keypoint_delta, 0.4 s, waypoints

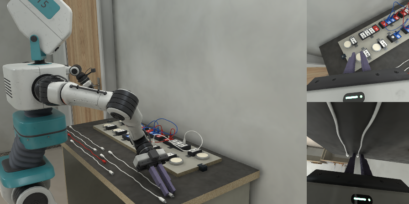R 42 537 960, 45 57 -68, 83 0 55, 19. L -330 374 1785, 56 82 11, 19 0 -98, 19. Base. Camera 554, -1 21 98, 100 3 0

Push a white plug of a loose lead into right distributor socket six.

R500499500516501510485501489 L500500500 B500500500
